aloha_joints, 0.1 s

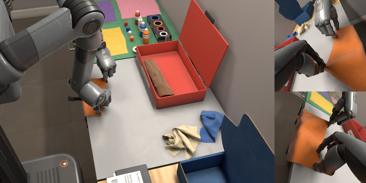R joints 117 15 -142 123 161 34 -30, 384 -14 17, 0 0 -100, 46 89 0, 18, tips 17 23 123, 26 69 125, 6 44 75, -13 40 67. L joints 84 73 -126 123 41 -6 30, 441 135 48, 0 0 -100, -37 93 0, 0, tips 13 -40 124, 24 -48 124, 6 -45 63, -14 -43 56. Torso joints 691. Base. Camera 300 -844 971, 20 67 -72, 96 -28 1
[1.460, 1.282, -2.198, 2.155, 0.711, -0.103, 0.519, 0.00, 0.013, -0.040, 0.124, 0.024, -0.048, 0.124, 0.006, -0.045, 0.063, -0.014, -0.043, 0.056, 2.040, 0.266, -2.480, 2.142, 2.809, 0.588, -0.521, 0.18, 0.017, 0.023, 0.123, 0.026, 0.069, 0.125, 0.006, 0.044, 0.075, -0.013, 0.040, 0.067, 0.691, 0.000, 0.000, 0.000]

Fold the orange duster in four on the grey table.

[1.463, 1.281, -2.200, 2.155, 0.713, -0.102, 0.518, 0.00, 0.018, -0.053, 0.120, 0.023, -0.038, 0.120, 0.006, -0.045, 0.063, -0.013, -0.042, 0.057, 2.040, 0.255, -2.478, 2.132, 2.819, 0.580, -0.519, 0.11, 0.017, 0.027, 0.123, 0.026, 0.064, 0.125, 0.006, 0.044, 0.075, -0.013, 0.040, 0.067, 0.690, 0.000, 0.000, 0.000]
